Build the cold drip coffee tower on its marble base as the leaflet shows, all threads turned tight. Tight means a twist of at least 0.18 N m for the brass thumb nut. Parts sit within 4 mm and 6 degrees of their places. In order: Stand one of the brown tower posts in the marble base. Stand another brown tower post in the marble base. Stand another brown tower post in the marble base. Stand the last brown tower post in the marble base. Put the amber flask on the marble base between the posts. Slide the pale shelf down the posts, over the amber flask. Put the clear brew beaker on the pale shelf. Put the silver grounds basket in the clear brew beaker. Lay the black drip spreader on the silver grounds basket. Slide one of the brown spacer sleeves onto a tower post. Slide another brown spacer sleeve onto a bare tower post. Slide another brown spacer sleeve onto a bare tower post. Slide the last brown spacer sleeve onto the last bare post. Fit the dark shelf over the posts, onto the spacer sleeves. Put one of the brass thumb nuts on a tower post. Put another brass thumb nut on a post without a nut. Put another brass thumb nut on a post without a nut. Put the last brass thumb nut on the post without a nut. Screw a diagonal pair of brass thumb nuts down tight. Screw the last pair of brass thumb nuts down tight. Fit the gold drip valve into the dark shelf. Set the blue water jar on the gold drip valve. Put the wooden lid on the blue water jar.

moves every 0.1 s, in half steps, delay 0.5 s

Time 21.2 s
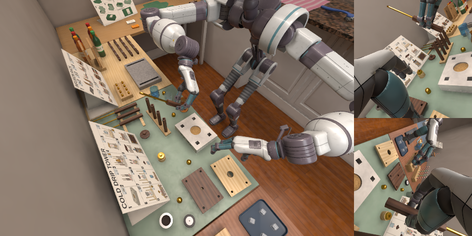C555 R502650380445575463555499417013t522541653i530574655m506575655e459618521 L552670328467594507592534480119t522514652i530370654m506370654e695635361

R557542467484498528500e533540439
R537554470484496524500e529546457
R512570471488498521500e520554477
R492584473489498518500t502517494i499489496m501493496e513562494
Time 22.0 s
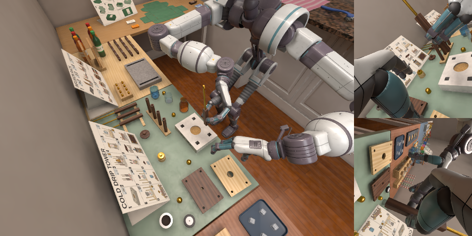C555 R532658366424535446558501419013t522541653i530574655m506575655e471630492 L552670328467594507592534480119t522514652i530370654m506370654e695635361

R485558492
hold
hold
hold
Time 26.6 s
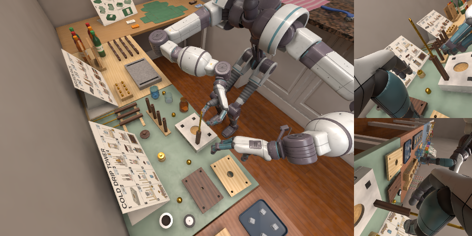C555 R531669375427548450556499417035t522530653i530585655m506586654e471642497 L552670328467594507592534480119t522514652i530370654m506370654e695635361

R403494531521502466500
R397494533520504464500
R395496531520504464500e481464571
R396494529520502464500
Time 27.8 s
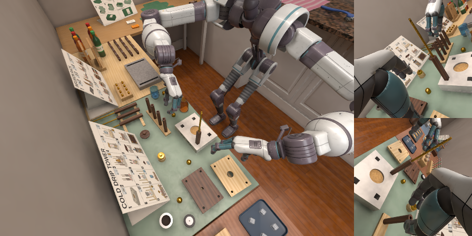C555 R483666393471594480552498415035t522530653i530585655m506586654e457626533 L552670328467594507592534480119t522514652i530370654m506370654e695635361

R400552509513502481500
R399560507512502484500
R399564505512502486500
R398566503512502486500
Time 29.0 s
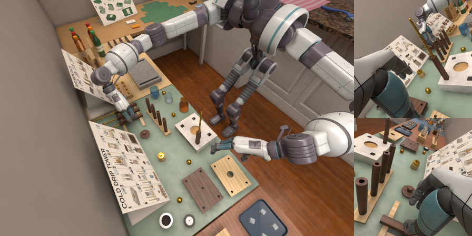C555 R427692400516598507549498413035t522530653i530585655m506586654e464636511 L552670328467594507592534480119t522514652i530370654m506370654e695635361

hold
R498524501
R498548501
R500560500
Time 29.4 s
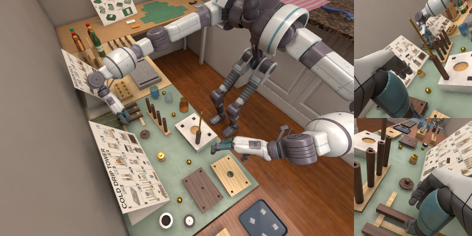C555 R421696401519598509549498413035t522530653i530585655m506586654e469635498 L552670328467594507592534480119t522514652i530370654m506370654e695635361

R502550499
R502528499
R500512500
hold
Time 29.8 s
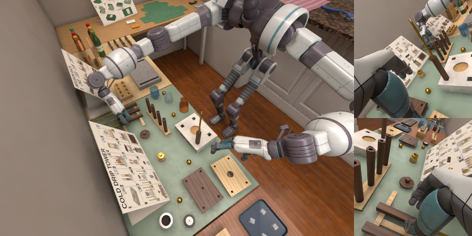C555 R421698401518598509549499413035t522530653i530585655m506586654e470636497 L552670328467594507592534480119t522514652i530370654m506370654e695635361

R500500500t500501500i500498500m500498500
Rt500504500i500495500m500495500
Ri500495500
Ri500495500m500495500
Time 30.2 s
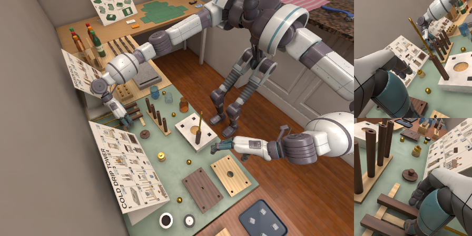C555 R421707401519598510549499413035t522531653i530585655m506586654e472640494 L552670328467594507592534480119t522514652i530370654m506370654e695635361

Rt500503500i500495500m500495500
Ri500495500m500495500
Rt500503500i500494500m500495500
Rt499503500i500499500m500495500
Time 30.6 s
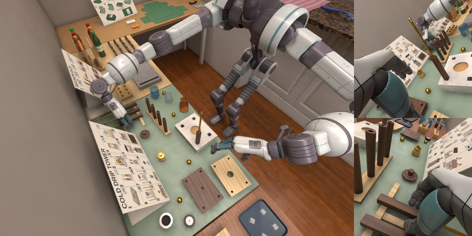C555 R421707401518598510549499413030t522533653i530582655m506583655e472640493 L552670328467594507592534480119t522514652i530370654m506370654e695635361

Rt499503501m500495500
Rt500504501m500498500
Rt500502499i500497499
Rt501509497i500492498m500497498
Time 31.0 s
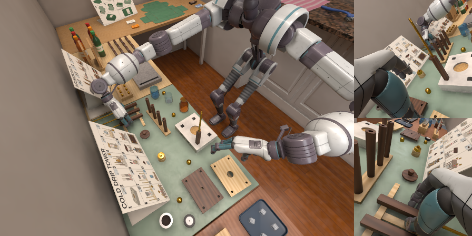C555 R421706401518598510549499413021t522536653i530577655m506577655e472640493 L552670328467594507592534480119t522514652i530370654m506370654e695635361

Rt502514495i500488497m500494497
Rt502516495i499489497m500493497
Rt501517495i499489496
hold
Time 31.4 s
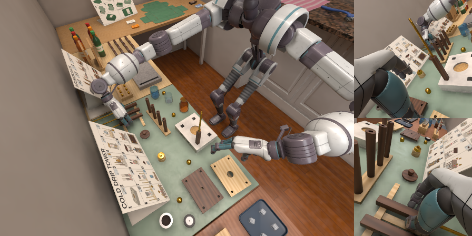C555 R421706401518598510549499413017t521538654i530576655m506574655e472640493 L552670328467594507592534480119t522514652i530370654m506370654e695635361

hold
R501462508497500505500
R500424521496500508500e450476602
R498402540492500515500e440470636
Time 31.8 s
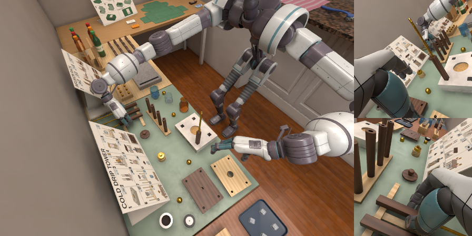C555 R421707401519598510549499413013t522540653i530573654m506573654e472640493 L552670328467594507592534480119t522514652i530370654m506370654e695635361

R504406553489500518500e448474642
R507408561486498521500e458480647
R508404565484498522500e467472641
R509408560484498522500e478470629
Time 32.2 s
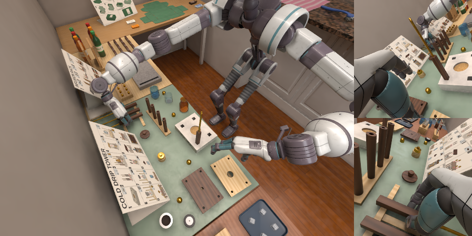C555 R421703401516598509549500413013t521539653i529572654m506573654e471640496 L552670327467594507592534480119t522514652i530370654m506370654e695635361

R513418555484498522500e485474612
R524432543484498522500e493484599
R533446532483498524500e498486593
R546460521482498529500
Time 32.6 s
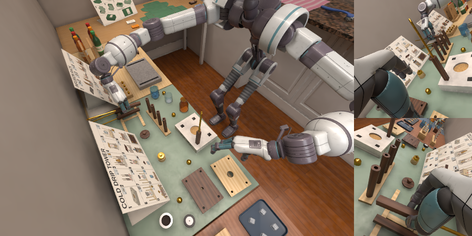C555 R421684412503600502549500413013t521539653i529572654m505573654e460634524 L552670328467594507592534480119t522514652i530370654m506370654e695635361

R557470515481498531500
R559478509482496529500
R553488502484496524500
R545498496487498519500
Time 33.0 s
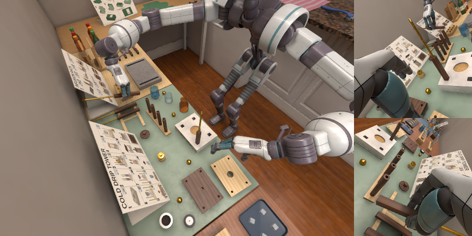C555 R424669421486599491550499414013t521539653i529572654m506573654e456629547 L552670328467594507592534480119t522514652i530370654m506370654e695635361

R542502495487498519500
R542500495487498519500e505500528
R542498495489498518500
R542498495489498518500
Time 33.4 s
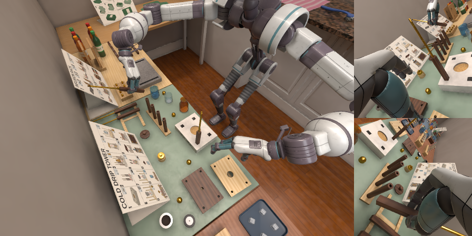C555 R433663423466592478552499414013t521539653i529572654m506573654e457628563 L552670328467594507592534480119t522514652i530370654m506370654e695635361

R542502495488498516500
R544506492488498516500
R545506490489498518500
R547506489489498518500
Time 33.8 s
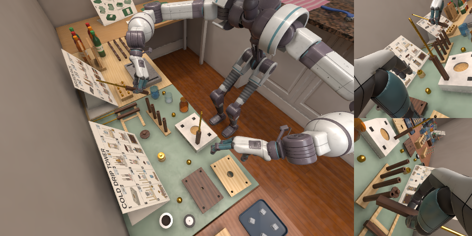C555 R441663422455584470553498415013t521539653i529572654m506573654e458629570 L552670328467594507592534480119t522514652i530370654m506370654e695635361

R546504487489498518500
R555508483488498521500
R569512474485498526500
R580516466484498528500e505558469
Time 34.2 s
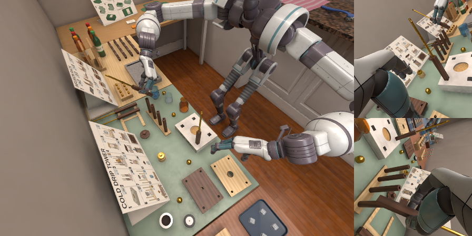C555 R449663420445575464554498416013t521539653i529572654m506573654e459630573 L552670328467594507592534480119t522514652i530370654m506370654e695635361

R580518460483498526500e508564458
R579520452484498524500e509570443
R581524445486498521500e513576429
R587528437488498521500e518582417
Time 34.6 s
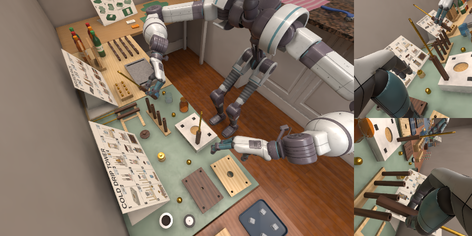C555 R459664417436564457555499416013t521539653i529572654m506573654e459635573 L552670328467594507592534480119t522514652i530370654m506370654e695635361

R590530432486498521500e526584410
R593534429486498523500e533586406
R593534429486498523500e541584405
R581538439490500520500e543578417
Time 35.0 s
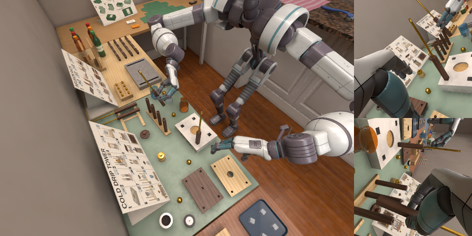C555 R475667409427547450556499417013t521539653i529572654m506573654e461648565 L552670328467594507592534480119t522514652i530370654m506370654e695635361

R565544452490500516500e542568441
R541540470495498510500e532548467
R519522486e517522486
Re504504499
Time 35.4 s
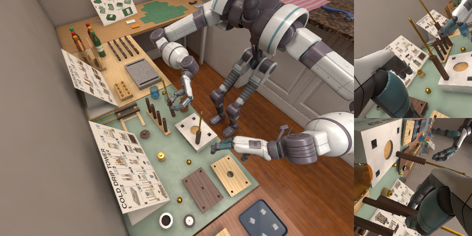C555 R492672395422531446557500418013t521539653i529572654m506573654e465664547 L552670328467594507592534480119t522514652i530370654m506370654e695635361

hold
hold
R503506501498498501500
R503514503498496501500
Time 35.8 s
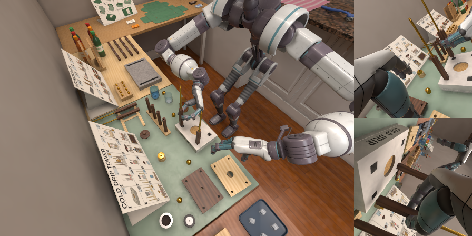C555 R504679386420521445557500418013t521539653i529572654m506573654e473678534 L552670328467594507592534480119t522514652i530370654m506370654e695635361

R503518503
R501514502
R500510500
hold
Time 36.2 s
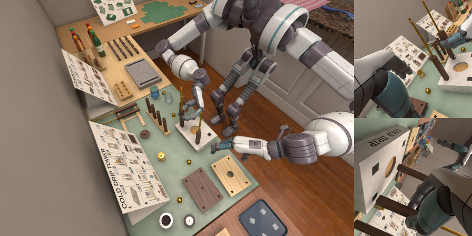C555 R504679386420521444557500418013t521539653i529572654m506573654e474678534 L552670328467594507592534480119t522514652i530370654m506370654e695635361

R500500500
hold
hold
R500516500
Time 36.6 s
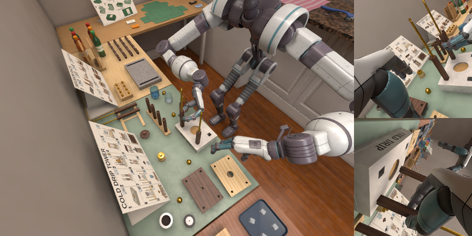C555 R504682387421520443559500419013t521539653i529572654m506573654e475680536 L552670328467594507592534480119t522514652i530370654m506370654e695635361

R500532500
R500538500e509516508
R500526500
hold
hold
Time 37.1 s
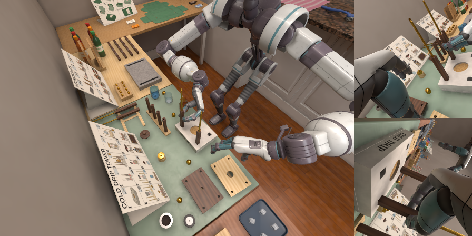C555 R504683386421520443559500419013t521539653i529572654m506573654e475680536 L552670328467594507592534480119t522514652i530370654m506370654e695635361

hold
hold
R500502500t501509498i500495499m500497499
Rt501500500i500499500m500499500
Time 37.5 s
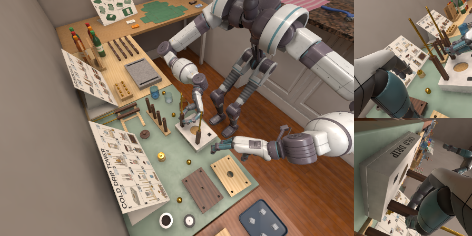C555 R504689386421521443559500419013t521539653i529572654m505573654e477683537 L552670328467594507592534480119t522514652i530370654m506370654e695635361

Rt500499500i500501500m500501500
hold
Rt500500499i500501500m500501500
Rt500499500i500501500m500502500
Rt500495500i500506500m500505500
Rt500491500i500511500m500510500
Rt501493500m500509500
Rt501497500
Rt500501500
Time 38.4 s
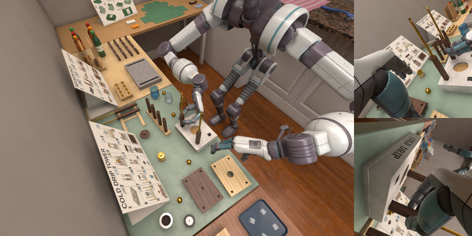C555 R505689386421520443559500419017t521537653i529574654m505574655e477684538 L552670328467594507592534480119t522514652i530370654m506370654e695635361

hold
R511488509499500498500t500501500
R531468526
R537452539504500492500m500501500
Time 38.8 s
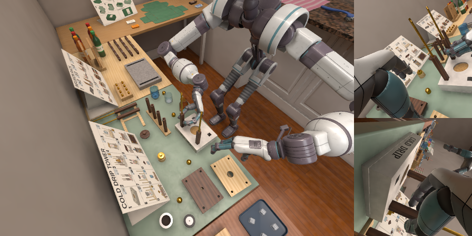C555 R505689386421520443559500419033t521530653i530583654m505583655e477684538 L552670328467594507592534480119t522514652i530370654m506370654e695635361

R520450542511502482500
R496454541519504473500e464442505
R485460540521504468500e459432509
R479460540523502466500
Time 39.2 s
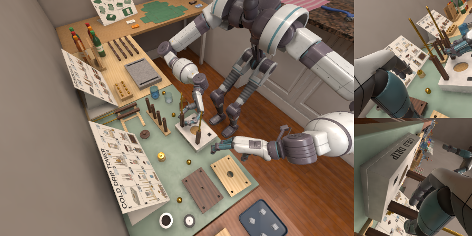C555 R506688388421521443559499419034t521531653i530585655m505585655e477684538 L552670328467594507592534480119t522514652i530370654m506370654e695635361

R477462541522502464500
R478462536521504466500
R480470529518504471500
R479476521516502476500
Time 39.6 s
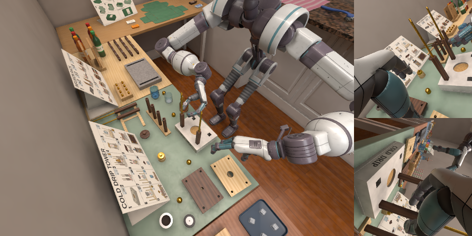C555 R509679396424535446558499418035t521531653i529585655m505586655e473678539 L552670328467594507592534480119t522514652i530370654m506370654e695635361

R479478519514502477500
R473478521516502476500
R460472525518502471500
R446470523519502469500
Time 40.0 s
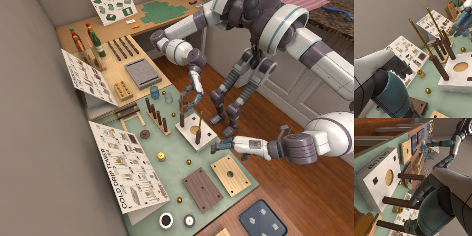C555 R505673404434558453556497417035t521531653i529585655m505586655e466665543 L552670328467594507592534480119t522514652i530370654m506370654e695635361

R438470517518502469500
R432474511517502474500
R426478505516502476500
R413480498514502477500e492466502
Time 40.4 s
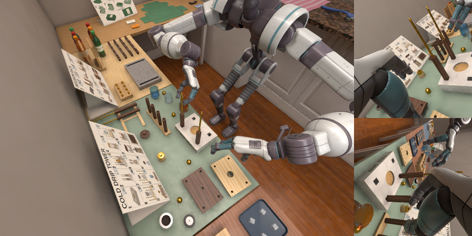C555 R501669409443572461555498416035t521531653i529585655m505586655e462657546 L552670328467594507592534480119t522514652i530370654m506370654e695635361

R396484491514504477500
R385486488514504477500
R381492489516502476500
R384504491514502479500
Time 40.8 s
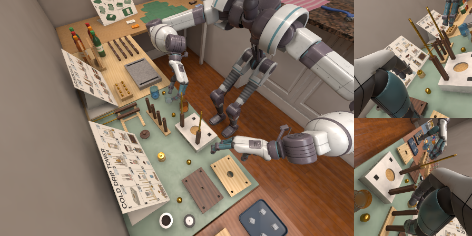C555 R490664412459586471554497416035t521531653i529585655m505586655e460648551 L552670328467594507592534480119t522514652i530370654m506370654e695635361

R389518493514502479500
R396536497514502479500
R400550502514502479500e502502460
R403566504514502479500e505504455
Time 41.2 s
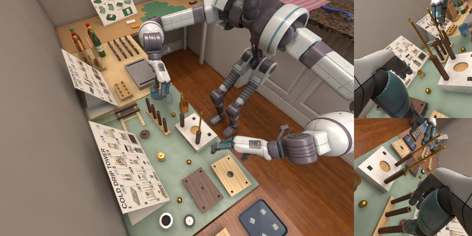C555 R470661411473594480552497414035t521531653i529585655m505586655e458642550 L552670328467594507592534480119t522514652i530370654m506370654e695635361

R405574505514504479500
R407580504516504478500
R409582504517502480500
R417574503513502481500
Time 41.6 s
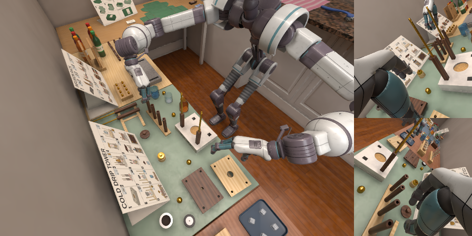C555 R448666410489599490551497414035t521531653i529585655m505586655e458642543 L552670328467594507592534480119t522514652i530370654m506370654e695635361

R432562503512502486500
R440552504511502488500
R451542503510500493500
R471526503505500496500
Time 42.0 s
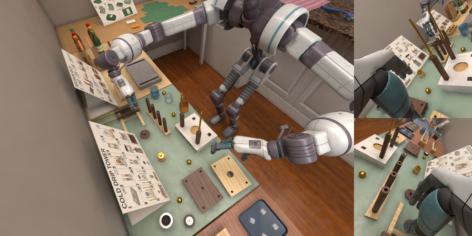C555 R430681412505600501549498413035t521531653i529585655m505586655e460644532 L552670328467594507592534480119t522514652i530370654m506370654e695635361

R489510499
R498502501
hold
hold
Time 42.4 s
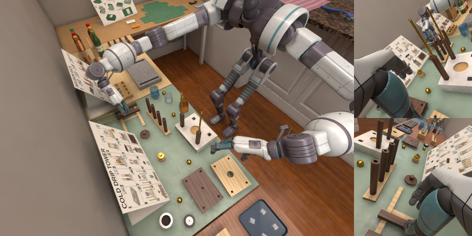C555 R417693413518598508548498412035t521531653i529585655m505586655e464642514 L552670328467594507592534480119t522514652i530370654m506370654e695635361

R500516500
R500538500
R500556500502500499500
R499556498
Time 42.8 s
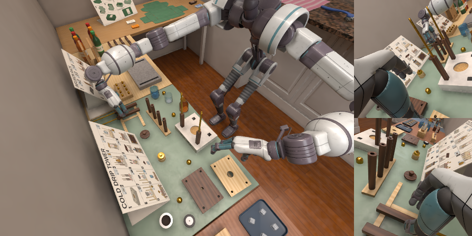C555 R415695413519598509549499413035t521531653i529585655m505586655e467640506 L552670328467594507592534480119t522514652i530370654m506370654e695635361

R501538497
hold
hold
R499500503m501499500
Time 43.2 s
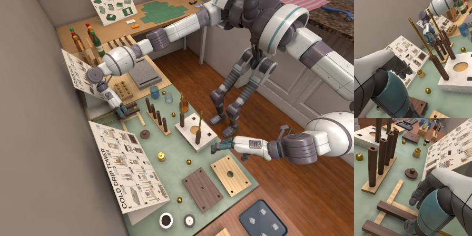C555 R415700413518598509549499413035t521531653i529585655m505586655e467642506 L552670328467594507592534480119t522514652i530370654m506370654e695635361

Rt500503500i500496500m500496500
Rt500504500i500495500m500495500
Rt500504500i500495500m500495500
Rt500503500i500495500m500495500
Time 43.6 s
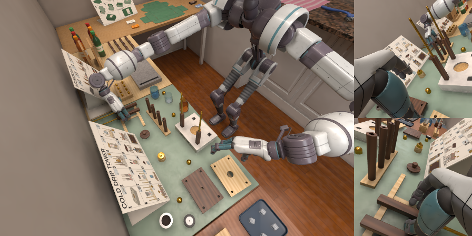C555 R415706412519598510548500413034t521531653i529585655m505586655e469644503 L552670328467594507592534480119t522514652i530370654m506370654e695635361

Rt500503500i500495500m500495500
Rt500503500i500495500m500495500
Rt500503500i500495500m500494500
Rt500504500i500494500m500494500
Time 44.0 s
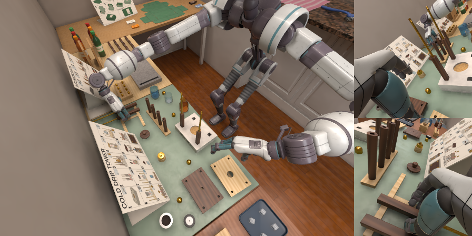C555 R415707413518598510548500413028t521534653i529581655m506582655e469644503 L552670328467594507592534480119t522514652i530370654m506370654e695635361

Rt500504500i500494500m500494500
Rt500503499i500497499m500499499
Rt501510497i500494497m500497498
Rt501517495i500491496m501496497
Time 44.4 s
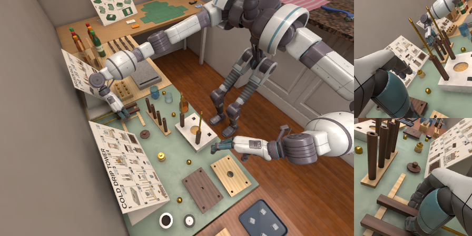C555 R415706413518598510548500413019t522537653i529576655m506576655e469644503 L552670328467594507592534480119t522514652i530370654m506370654e695635361

Rt501517495i500490496m501495497
Rt501517495i500489496m501494497
hold
hold
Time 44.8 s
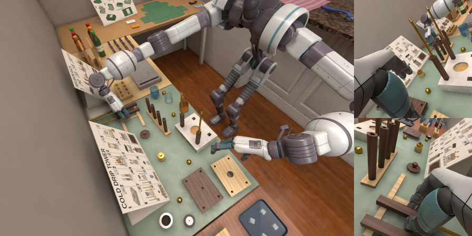C555 R415706413518598510548500413015t522537653i530573655m505573655e469644503 L552670328467594507592534480119t522514652i530370654m506370654e695635361

R508464506497500505500e476500558
R517428514494500508500
R527412527490500514500
R536420533486498517500
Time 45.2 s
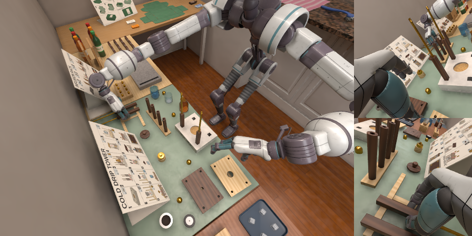C555 R415707413518598510548500413013t522539653i530572654m506573654e469644503 L552670328467594507592534480119t522514652i530370654m506370654e695635361

R543428537487498519500
R552420538484498522500e482498627
R561416541481498525500e487492632
R573420538479498528500
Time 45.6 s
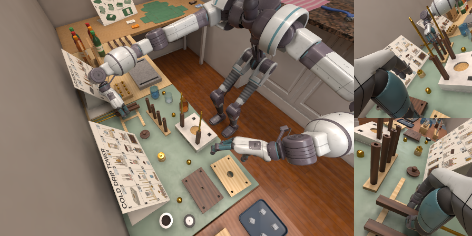C555 R416698414514599508549500413013t522539653i530572654m506573654e465644512 L552670327467594507592534480119t522514652i530370654m506370654e695635361

R582432529479498528500
R591450509480496529500 L500500500500500500500
R599468494480496529500
R609484480480496529500
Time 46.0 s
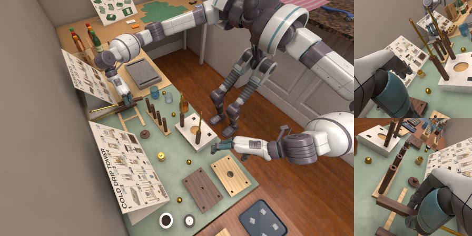C555 R424683421498600499550500413013t522539653i530572654m506573654e460645537 L552670327467594507592534480119t522514652i530370654m506370654e695635361

R617494472479498532500e506512532 L500502500
R619500466479496532500
R621504464479496532500
R619504465479496532500
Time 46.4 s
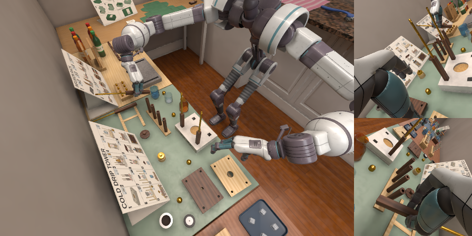C555 R440671425477596485551499414013t522539653i530572654m506573654e459644559 L552669328466594507592534480119t522514652i530370654m506370654e695635361

R621506464479496532500
R619506465479496534500
R619506465479496534500t502517495m500494498
R618506463479496534500
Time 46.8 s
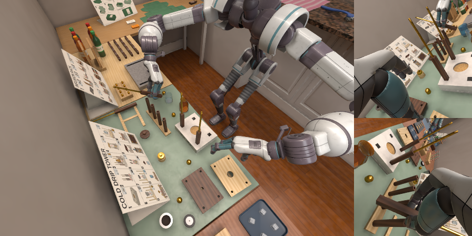C555 R462669419457586471553498415013t522539653i530572654m506573654e460647565 L552670328466594507592534480119t522514652i530370654m506370654e695635361

R616506463479496532500
R613508458479498532500e535570418
R609510453481498531500
R604512444484498528500
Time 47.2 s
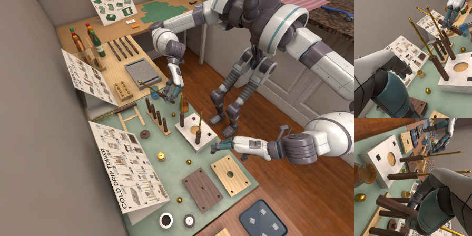C555 R485669412440569459555498417013t522539653i530572654m506573654e462655559 L552670328467594507592534480119t522514652i530370654m506370654e695635361

R597516436486498523500
R587518424489498518500e552548398
R581520418490498516500e554538397
R577522413492498515500e556530398
